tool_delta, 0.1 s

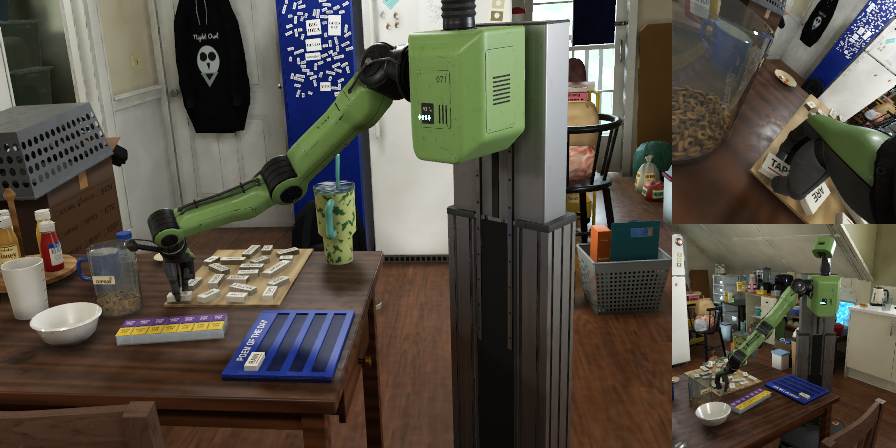R -425 623 1627, 0 100 0, -1 0 100, 22, tips 15 28 124, 24 64 125, 6 65 125, -10 40 61. Base. Camera 653, -2 28 96, 100 7 0

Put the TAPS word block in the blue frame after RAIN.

R500500484498499500486t501512497i499493498m500494498r500501497 B500500500
